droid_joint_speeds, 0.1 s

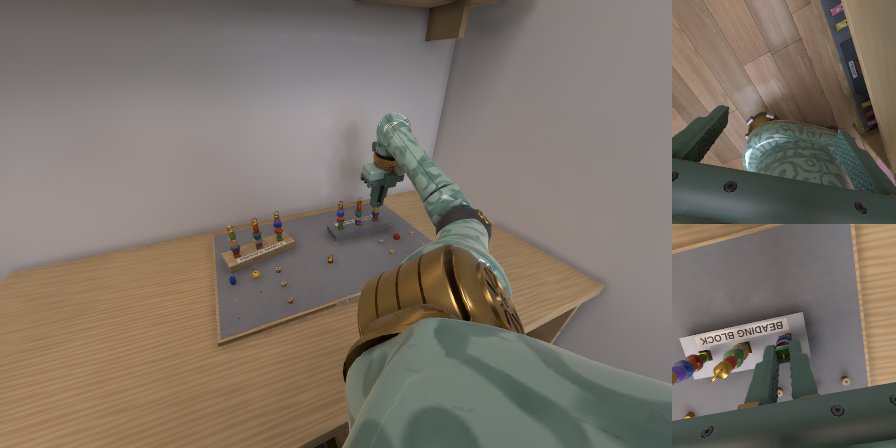R joints -30 64 83 77 111 -137 55, 216 -769 948, 13 -15 -98, -75 -66 0, 13. L joints 9 -1 -16 98 37 -116 55, 384 147 582, 0 0 -100, 0 -100 0, 110. Torso joints 232. Base. Head -74 32. Camera 138 -86 1288, 24 -82 -53, -96 -28 0

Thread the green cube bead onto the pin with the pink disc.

[0.00, 0.00, 0.00, 0.00, 0.00, 0.00, 0.00, 0.77, 0.00, 0.00, 0.00, 0.00, 0.00, 0.00, 0.00, 0.00, 0.000, 0.000, 0.000, 0.00, 0.00, 0.00]
